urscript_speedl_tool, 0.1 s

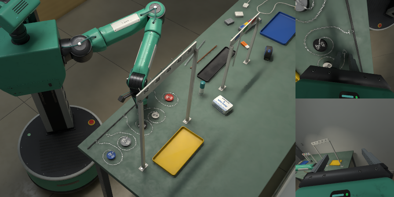R -564 919 706, 94 7 -33, -34 15 -93, 110. L -60 1409 1053, 0 100 1, -39 0 92, 25. Camera 1442, -1 78 62, 100 1 0

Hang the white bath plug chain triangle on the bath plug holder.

speedl(in_tool([0.000, 0.000, 0.000, 0.00, 0.00, 0.00]), a=5) # right
rq_move(0) # right
speedl(in_tool([-0.007, -0.001, 0.040, -0.02, 0.01, -0.05]), a=5) # left
rq_move(197) # left
